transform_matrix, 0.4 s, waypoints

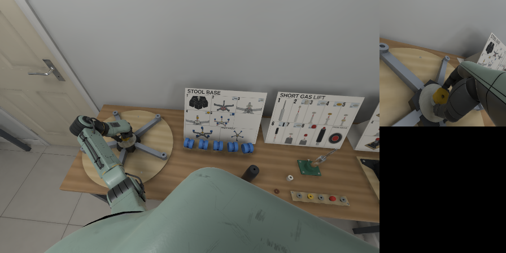R 612 -318 845, 1 1 -100, -33 -95 -1, 21, tips 19 29 148, 20 84 150, 8 52 80, -13 50 72. Base. Head -61 54. Camera 66 -63 1625, 29 -51 -81, -87 -49 0
matrix: 0.945 -0.326 0.010 0.612 -0.326 -0.945 0.006 -0.318 0.007 -0.009 -1.000 0.845; gripper: 0.021; thumb: 0.019 0.029 0.148; index: 0.020 0.084 0.150; middle: 0.008 0.052 0.080; ring: -0.013 0.050 0.072
base: 0.000 0.000 0.000
head: -1.059 0.949

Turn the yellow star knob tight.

matrix: 0.660 -0.752 0.001 0.612 -0.752 -0.660 0.005 -0.319 -0.003 -0.004 -1.000 0.846; gripper: 0.006; thumb: 0.023 0.059 0.140; index: 0.025 0.055 0.140; middle: 0.008 0.053 0.077; ring: -0.013 0.051 0.068
